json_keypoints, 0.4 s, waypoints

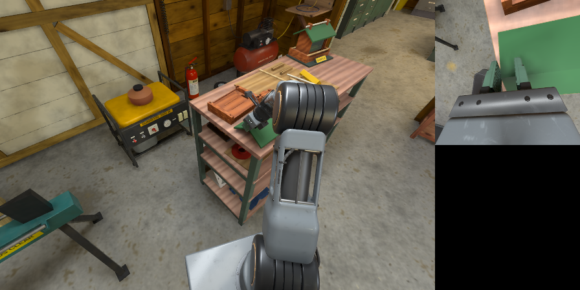R 595 -163 939, 43 20 -88, 42 -91 0, 27. Base. Head -16 48. Camera 16 145 1524, 64 -18 -74, -27 -96 0
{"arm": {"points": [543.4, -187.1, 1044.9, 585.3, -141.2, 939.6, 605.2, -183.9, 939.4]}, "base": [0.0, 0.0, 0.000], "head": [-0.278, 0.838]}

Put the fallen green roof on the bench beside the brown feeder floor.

{"arm": {"points": [541.8, -186.9, 1035.0, 590.1, -153.6, 929.8, 598.5, -171.7, 929.8]}, "base": [-0.3, 0.0, -0.001]}
